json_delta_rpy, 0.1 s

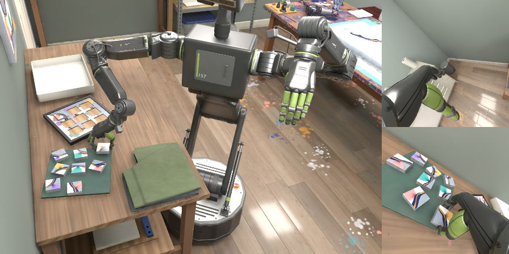R 421 -373 839, 0 1 -100, 37 -93 0, 47, tips 15 16 124, 23 78 125, 6 79 125, -10 40 61, -21 39 56. L 498 298 1294, 0 0 -100, -100 0 0, 96, tips 15 12 123, 21 -106 124, 4 -106 125, -13 -107 122, -28 -104 102. Base. Camera 1339 241 1871, -74 -19 -65, -30 95 6

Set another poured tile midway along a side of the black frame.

{"right": {"position": {"x": -3.2, "y": -2.8, "z": 6.4}, "rotation": {"roll": 0.0, "pitch": 0.1, "yaw": -2.8}, "grip": 0.34, "thumb": {"thumb_x": 0.0, "thumb_y": -2.2, "thumb_z": 1.0}, "index": {"index_x": 0.1, "index_y": 0.9, "index_z": 1.0}, "middle": {"middle_x": 0.1, "middle_y": 0.9, "middle_z": 0.2}, "ring": {"ring_x": 0.0, "ring_y": -0.1, "ring_z": -0.9}}}
